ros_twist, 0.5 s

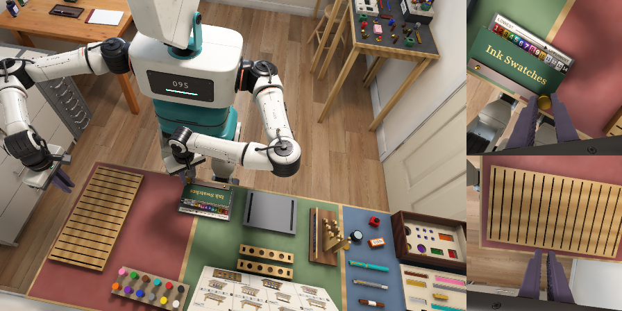R 433 -341 156, 0 0 -100, 100 -5 0, 10. L 307 37 105, 1 -1 -100, 62 -78 1, 24. Base. Camera 743 226 1032, -53 -4 -85, -16 99 5

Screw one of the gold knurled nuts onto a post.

right_twist: {linear: {x: 0.000, y: 0.000, z: 0.000}, angular: {x: 0.00, y: 0.00, z: 0.00}}
right_gripper: {position: 0.010}
left_twist: {linear: {x: -0.022, y: 0.025, z: -0.003}, angular: {x: -0.01, y: 0.00, z: 0.20}}
left_gripper: {position: 0.001}
cmd_vel: {linear: {x: 0.000, y: 0.000}, angular: {z: 0.000}}
